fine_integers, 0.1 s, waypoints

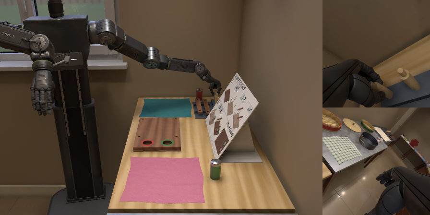R 571 14 328, 0 0 -100, 100 0 0, 81, tips 13 -10 103, 18 89 104, 3 90 105, -11 90 102, -24 88 86. L -96 828 69, -1 7 -100, 10 -99 -7, 12, tips 13 -27 104, 20 -51 105, 6 -51 105, -8 -34 53, -17 -33 48. Base. Camera 1558 217 700, -91 15 -38, 18 98 -2
57053,1355,32787,22211,22215,-56,8060,1253,-1035,10329,1775,8898,10427,330,8962,10528,-1055,8990,10218,-2366,8784,8576,-9571,82836,6879,-30671,-1550,49,1168,1267,-2687,10417,1981,-5083,10533,555,-5147,10504,-824,-3381,5303,-1749,-3295,4811,0,0,0

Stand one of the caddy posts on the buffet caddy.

57047,1278,32795,22211,22220,-36,8060,1252,-1034,10329,1776,8898,10428,329,8961,10528,-1056,8989,10218,-2367,8783,8577,-8653,81819,10470,-30686,-1380,21,0,1371,-3593,10197,1873,-4551,10360,540,-4789,10358,-820,-3378,5042,-1705,-3295,4710,-31,9,-13
